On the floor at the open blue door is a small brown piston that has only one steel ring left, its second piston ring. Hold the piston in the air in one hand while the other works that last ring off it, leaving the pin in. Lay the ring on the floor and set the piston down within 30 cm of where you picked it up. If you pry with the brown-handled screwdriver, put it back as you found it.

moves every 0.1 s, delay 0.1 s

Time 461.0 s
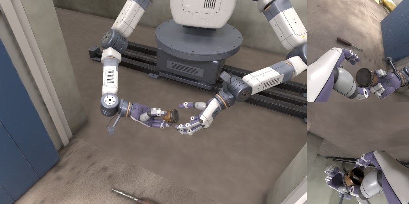C542 R513644390589462475543589518042t515518624i524575625m506576625r490543556l478541551e457613477 L525639386411538527518474595075t515497625i523407626m506407625r490460566l479461560e646605432

L494502502t500502499i500501499r500500501
L495502502t500493500i500502500m500505500r500500499l500500499
L495502502t500500499i500501500m500501500r500500499l500500499
L495502502501500500500t500502500i500501500r499500500
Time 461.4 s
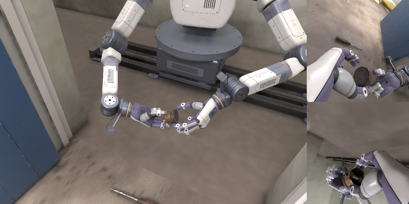C542 R513644390589462475543589518042t515518624i524574625m507576625r490543556l478541551e457613477 L523639387411538527518474595062t515490625i523412626m506414625r490460566l479461559e644607432

L495502502m500498500r500500501
L496502501l500500501
Rt503523495 L497502501
L498501501
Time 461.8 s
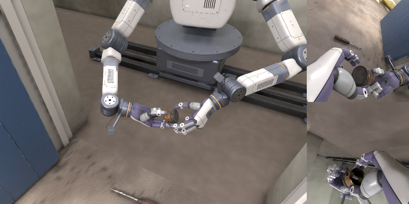C542 R513644390589462475543589518042t515518624i524574625m507576625r490543556l478541551e457613477 L521640388411537528518473595067t515494624i523413626m506413625r490460566l479461560e643608433

hold
L499500500
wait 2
L499499500t500498500i500502500m500502500
Lt500495500i500504500m500505500
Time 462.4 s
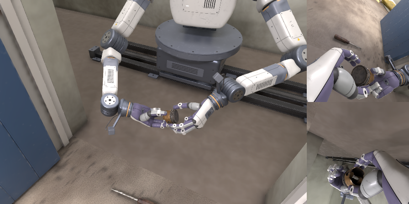C542 R513644390589462475543589518042t516517624i524574625m507575625r490543556l478541551e457613477 L520641388411537528518473595066t515494624i523413626m506413625r490460566l479461560e642608433

Li500504500m500505500
Lt500496500i500504500m500505500
Lt500496500i500504500m500505500
Lt500496500i500505500m500505500
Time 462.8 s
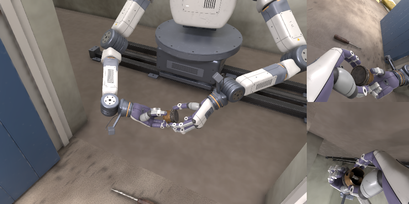C542 R513644390589462475543589518042t516517624i524574625m507575625r490543556l478541551e457613477 L520640388411537528518473595056t515489625i523418626m506419626r490460566l479461560e642608433

Lt500496500i501505500m500505500
Lt500496500i501505500m500505500
Lt500501500i500505500m500505500
Li500506500m500506500
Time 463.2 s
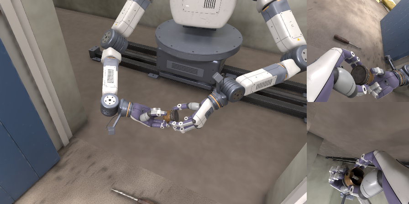C542 R513644390589462475543589518042t516517624i524574625m507575625r490543556l478541551e457613477 L520640388411537528518473595047t515486625i524424626m506425626r490460566l479461560e642608433

Li500506500m500500499
Lt500495499i500501499m500501499r500500499l500500499
Lt501489499i499501499m500503499r500500497l500500497
Ll501500497
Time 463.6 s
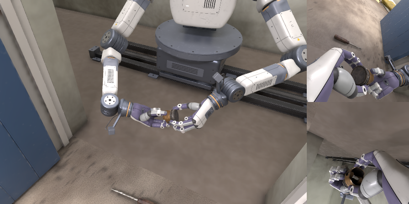C542 R513644390589462475543589518042t516517624i524574625m507575625r490543556l478541551e457613477 L520640388411537528518473595045t515486624i524427625m506426625r490460566l479461559e642608433

Li499504499m500505499r500500497
Lt500494500r500500497l501499497
Li500504500r500500497
Lr500500497l500500498
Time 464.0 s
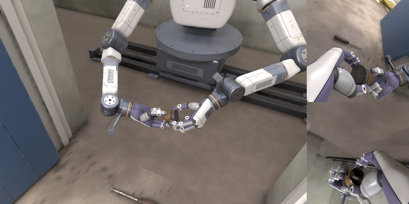C542 R513644390589462475543589518042t516517624i524574625m507575625r490543556l478541551e457613477 L520640388411537527518473595043t515485624i524427625m506426625r490460562l479460555e642608433

Lt500493499r500500497l500500498
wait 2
Lt500497500i500502500m500502500
Lt500500501i500501500m500501500r500500501l500500501
Lt500502500i500498500m500498500
Lt500504500i500496500m500496500
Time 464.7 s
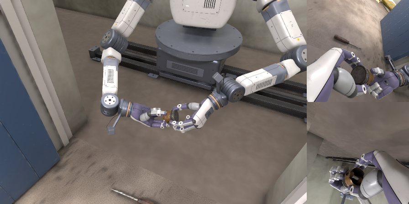C542 R513644390589462475543589518042t516517624i524574625m507575625r490543556l478541551e457613477 L520640388411537527518473595045t515486625i524426626m506426625r490460559l479460553e642608433

Lt500506500i500490500m500491500r500500502l500500502
Li500492500l500500503
Lt500501500r500500502
Lt500498500i500499500m500499500r500500502
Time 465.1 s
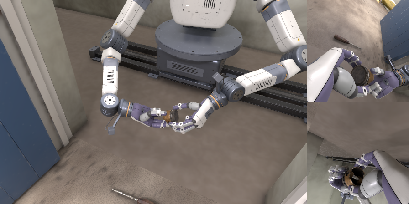C542 R513644390589462475543589518042t516517624i524574625m507575625r490543556l478541551e457613477 L520640388411537528518473595058t515491625i524418626m506418625r491460561l478460556e642608433

Lr500500502l500500502
Lr500500502
Lr500500502
Lr500500502l501500501
Ll501501501
L501499500
L502499501
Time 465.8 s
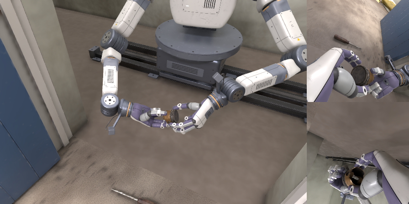C542 R513644390589462475543589518042t516517624i524574625m507575625r490543556l478541551e457613477 L520640388411537528518473595058t515489625i524417626m506417625r491460565l479461559e642608433

L502499501
L502499501
L501499500
hold
